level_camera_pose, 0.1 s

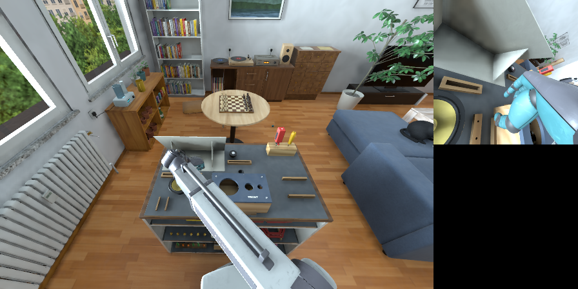R -108 720 540, 19 98 -11, 55 -1 83, 21, tips 15 20 122, 15 75 123, 7 36 87, -9 31 78, -19 32 71. Base. Camera 879, 0 69 73, 100 0 0
R473680385519598489555499583021t500500500i500500500m500500500r500500500l500500500 B500500500

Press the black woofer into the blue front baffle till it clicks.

R460683382520597487559499581021
